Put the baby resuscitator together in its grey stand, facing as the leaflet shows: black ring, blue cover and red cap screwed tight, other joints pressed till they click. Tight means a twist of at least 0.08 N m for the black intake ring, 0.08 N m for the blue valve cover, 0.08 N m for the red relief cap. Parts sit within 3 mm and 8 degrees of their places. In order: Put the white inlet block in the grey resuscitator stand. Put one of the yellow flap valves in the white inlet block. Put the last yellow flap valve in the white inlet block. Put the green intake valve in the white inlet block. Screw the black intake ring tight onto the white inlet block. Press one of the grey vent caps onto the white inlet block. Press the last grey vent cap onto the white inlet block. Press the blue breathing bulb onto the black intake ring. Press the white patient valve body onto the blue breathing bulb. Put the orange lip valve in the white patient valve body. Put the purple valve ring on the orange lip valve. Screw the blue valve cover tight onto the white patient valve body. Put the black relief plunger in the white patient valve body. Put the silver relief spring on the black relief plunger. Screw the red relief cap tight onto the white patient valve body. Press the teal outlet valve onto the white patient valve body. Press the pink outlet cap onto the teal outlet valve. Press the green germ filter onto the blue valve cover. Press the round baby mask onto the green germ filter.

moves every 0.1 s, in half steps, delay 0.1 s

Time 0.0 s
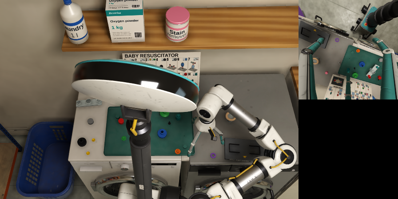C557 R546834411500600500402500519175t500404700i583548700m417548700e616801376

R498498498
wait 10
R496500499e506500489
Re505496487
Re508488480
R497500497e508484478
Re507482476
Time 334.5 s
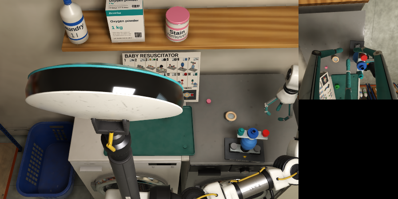C557 R633823436500600500444500417041t500472700i524513700m477513700e615786355

hold
R480508504
R463524513
R434546529
R411562541500498500500
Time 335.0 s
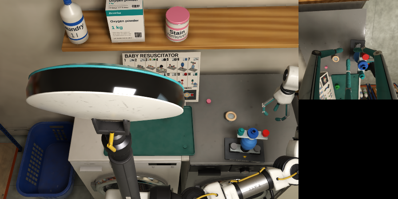C557 R630826437500600500444500417041t500472700i524513700m477513700e615787356

R394574550
R386580555
R386580563
R391578572500498502500
R398572586
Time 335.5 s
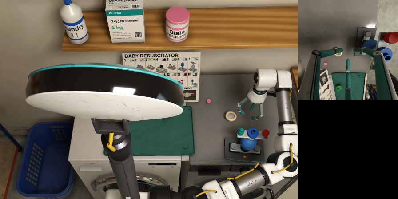C557 R607843450501600500444500417041t500472700i524513700m477513700e613793363

R405570596
R412566603502498500500
R416562607
R418558611
R418558611502498500500
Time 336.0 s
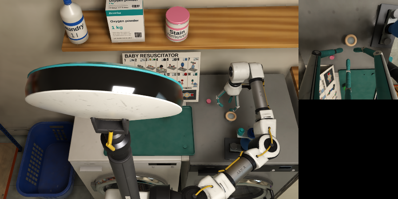C557 R587859473500600499446499416041t500472700i524513700m477513700e601800383

R424560606
R431560596502498498500
R449564570
R465566545
R484558521
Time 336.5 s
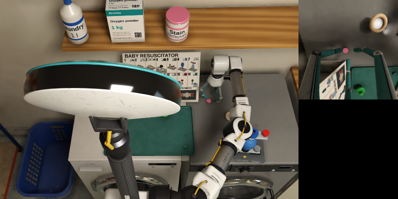C557 R572874494500600499447499416041t500472700i524513700m477513700e579802404

R495544508
R498524500
hold
hold
hold
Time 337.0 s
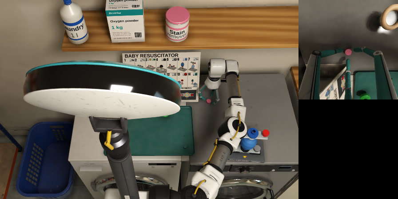C557 R571882496500600499447500415041t500472700i524513700m477513700e574806407

R500508496
R500520494
R500524494
R498520496502500500500
R498512496
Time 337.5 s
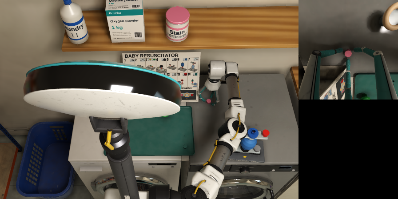C557 R571885496500600500447500415041t500472700i524513700m477513700e574807406

hold
hold
Rt500503500i497499500m504498500
Rt500505500i495498500m505497500
Rt500505500i495497500m505497500
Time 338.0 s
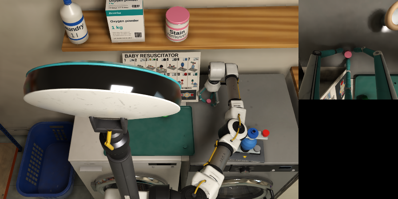C557 R571887496500600500447501415038t500474700i522513700m479512700e575808406

Rt500505500i495497500m505497500
Rt500505500i496497500m505497500
Rt500505500i495497500m505497500
Rt500505500i495497500m506497500
Rt500504499i495497498m506497498
Rt500511496i485492494m516491493
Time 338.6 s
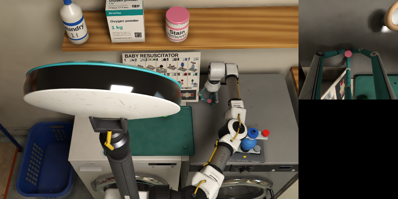C557 R571887496500600500447501415023t500482700i516509700m485508701e575808406

Rt500519492i476486489m525486488
Rt500521492i473485488m526485487
Rt500519493
Ri473485488m526484488
Rm525484488
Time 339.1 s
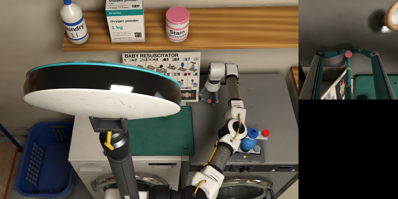C557 R571887496500600500447501415019t500484698i515508699m487508699e575808406

hold
hold
R498472498
R498446494
R498410476
R500390450
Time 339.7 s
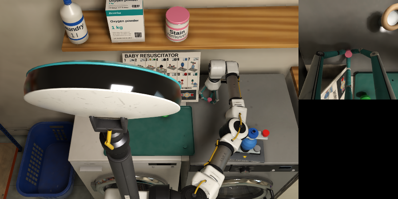C557 R571881496500600501446501416019t500484698i515508699m487508699e576807406

R506388415
R509398387
R510410367
R509412359t500518494i472486488m525484488
R509412359
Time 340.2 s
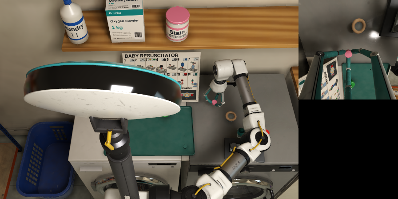C557 R573859475501600502447502416019t500484698i515508699m487508699e594801391

R511410361496500502500
R520408364
R530404369
R545400376
R555400385
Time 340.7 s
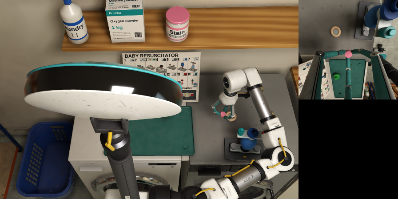C557 R578839445500600502446502416019t500484698i514509699m486507699e610796369

R559406401
R558416415i474484488m527486488e526458424
R551446430498502500500e522460426
R544478441e520476426
R529512458e514496445
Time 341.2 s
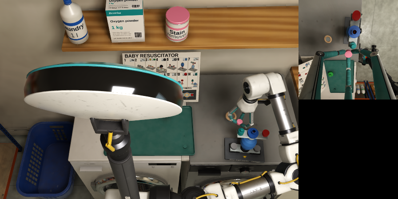C557 R591822425500600501446501416019t500484698i514508699m487508699e617787350

R514526479498500500500e507506465
R502524494e503506484
Re501504492
hold
hold
